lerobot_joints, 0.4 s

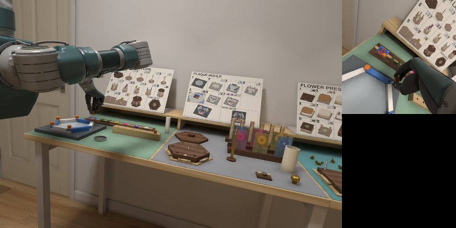R joints 104 13 -107 109 -121 72 -85, 497 116 93, 1 0 -100, 98 18 1, 7, tips 15 34 124, 24 57 126, 6 55 125, -10 43 56, -22 42 51. Torso joints 658. Base. Camera -257 -688 334, 89 41 -20, 44 -89 10
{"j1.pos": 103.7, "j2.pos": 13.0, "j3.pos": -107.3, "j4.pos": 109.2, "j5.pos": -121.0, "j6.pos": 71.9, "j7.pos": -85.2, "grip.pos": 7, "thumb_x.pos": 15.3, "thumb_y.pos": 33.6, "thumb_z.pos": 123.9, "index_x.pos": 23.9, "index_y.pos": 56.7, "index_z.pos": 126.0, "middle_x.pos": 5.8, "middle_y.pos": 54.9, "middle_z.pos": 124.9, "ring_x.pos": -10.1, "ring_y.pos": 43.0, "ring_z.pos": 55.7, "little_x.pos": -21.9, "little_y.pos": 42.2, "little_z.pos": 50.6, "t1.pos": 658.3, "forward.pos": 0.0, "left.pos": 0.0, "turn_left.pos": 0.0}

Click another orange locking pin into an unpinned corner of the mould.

{"j1.pos": 102.9, "j2.pos": 13.4, "j3.pos": -107.7, "j4.pos": 109.6, "j5.pos": -122.9, "j6.pos": 71.0, "j7.pos": -84.0, "grip.pos": 0, "thumb_x.pos": 16.3, "thumb_y.pos": 51.6, "thumb_z.pos": 117.9, "index_x.pos": 20.9, "index_y.pos": 43.4, "index_z.pos": 120.9, "middle_x.pos": 5.5, "middle_y.pos": 46.9, "middle_z.pos": 120.8, "ring_x.pos": -10.2, "ring_y.pos": 43.3, "ring_z.pos": 55.6, "little_x.pos": -21.5, "little_y.pos": 42.2, "little_z.pos": 50.5, "t1.pos": 658.3, "forward.pos": 0.0, "left.pos": 0.0, "turn_left.pos": 0.0}
